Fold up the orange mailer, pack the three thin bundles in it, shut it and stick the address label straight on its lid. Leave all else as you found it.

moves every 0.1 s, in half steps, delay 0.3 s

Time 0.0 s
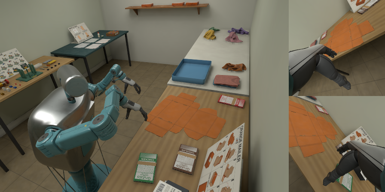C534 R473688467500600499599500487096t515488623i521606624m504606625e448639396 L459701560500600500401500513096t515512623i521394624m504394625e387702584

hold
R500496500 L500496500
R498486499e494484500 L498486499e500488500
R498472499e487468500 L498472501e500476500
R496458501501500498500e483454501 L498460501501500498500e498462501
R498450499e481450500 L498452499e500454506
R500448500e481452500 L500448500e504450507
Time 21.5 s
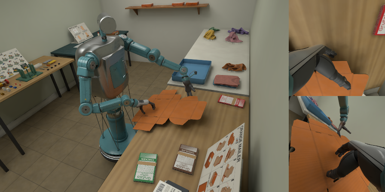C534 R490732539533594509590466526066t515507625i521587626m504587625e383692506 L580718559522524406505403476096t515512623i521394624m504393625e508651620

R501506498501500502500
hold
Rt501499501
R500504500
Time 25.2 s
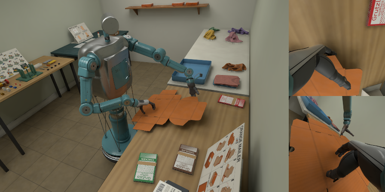C534 R490732538532594509591467525066t516506624i521587626m504587625e384693506 L585719548514525404504403476096t515512623i521394624m504393625e519648612

Rt500499500
L504500501
L506500502500498500500
L508502502500496500500
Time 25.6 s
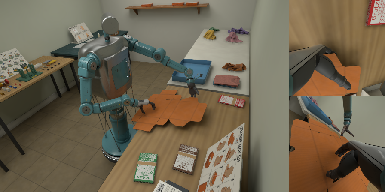C534 R490731538532594509591467526066t515506624i521587626m504587625e384693506 L585719548514524404504403476096t515512623i521394624m504393625e519648612

L510500503e485542508
Rt500500499 L507500504500496500500e479556513
L503498505e476554516
L494496505498496499500e474554517
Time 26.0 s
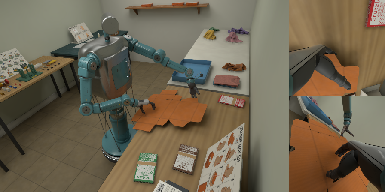C534 R490731539532594510591467525066t515506624i521587626m504587625e384693506 L586719548515525404504403476096t515512623i521394624m504393625e517653613

L490494505500496500500
Rt500500501 L486492504500496500500
L482492503500496500500
L480494504
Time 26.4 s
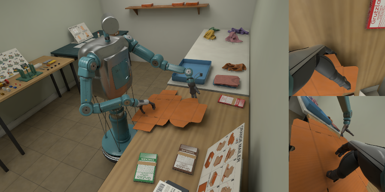C534 R490731538532594510591467525066t515506623i521587626m504587625e384693506 L586718549518525405505403476096t515512623i521394624m504393625e512664616

L482494503
L489496501
hold
hold
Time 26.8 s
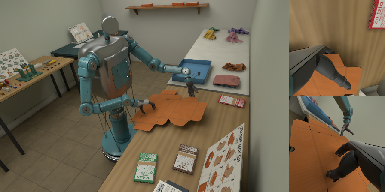C534 R490731538532594510591467525066t515506624i521587626m504587625e384693506 L582717550520525405505403476096t515512623i521394624m504393625e507672619

L500500500
Rt499501500
R500500500499500502500
R508500502494502519500
R516498503489504543500
R520496502485506556500
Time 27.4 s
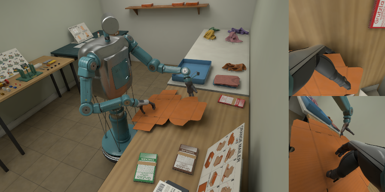C534 R490732538531595509591467525066t515506624i521587626m504587625e384693506 L582716550520525405505403476096t515512623i521394624m504393625e507673619

R520498502484506560500
R516504503486506552500t501500500
R512514502490504541500e586488507 L500498500
R504518499489494522500e546488493 L495470509488506498500
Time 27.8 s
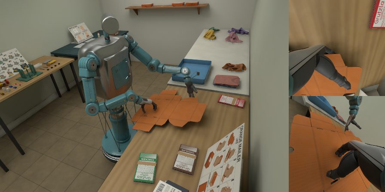C534 R492732539502600501597498524065t515507624i521587626m504587625e403695510 L582716550520525405505403476096t515512623i521394624m504393625e507673619

R497520495487484502500 L490434518474516496500
R491522495485478493500i500504500 L484414524470522495500e497518543
R489524495486478491500m500501500 L478408525472524496500i499502501e506510554
R490524493486478491500i500506500 L466412523480526498500e510504557
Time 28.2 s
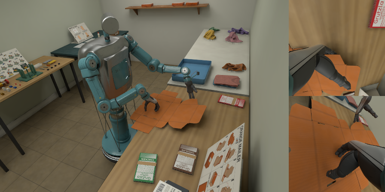C534 R495731539483598492595519526063t515507624i521584625m504586625e415693509 L580710552516516403503401484096t515512623i521393624m504393625e505675622

R488526492483476493500 L456416522487526500500m500503501e507502546
R488526490483476493500i501507500 L445422523494526500500m500504501e502504534
R490528491483478495500i501508500 L439428521498524499500i501499500m499505501e498504529
R492526491477474493500 L434438524504520499500
